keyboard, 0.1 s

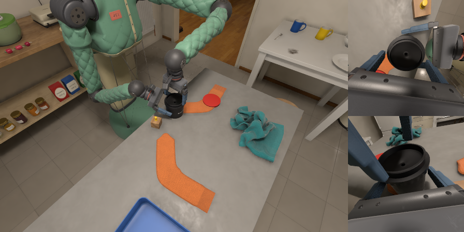R -9 682 616, 90 34 -27, -28 -1 -96, 110. L 2 613 612, 0 100 0, -76 0 65, 106. Camera 729, 0 78 62, 100 0 0

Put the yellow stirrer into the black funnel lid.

R> a13 r5 w3 L> d6 r7 w3 k1 q1
